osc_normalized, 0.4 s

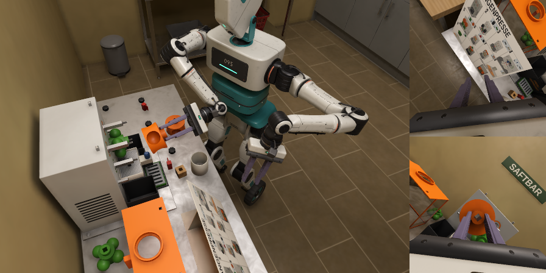R 553 24 369, 97 -23 3, -19 -76 62, 38. L 451 376 299, 34 -5 -94, 59 -77 25, 40. Base. Camera 987 642 1190, -48 -45 -75, -68 73 0

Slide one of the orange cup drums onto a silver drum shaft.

[0.189, -0.117, -0.031, -0.239, -0.206, -0.040, 0.57, 0.000, 0.000, 0.000, 0.000, 0.000, 0.000, 0.37, 0.000, 0.000, 0.000]
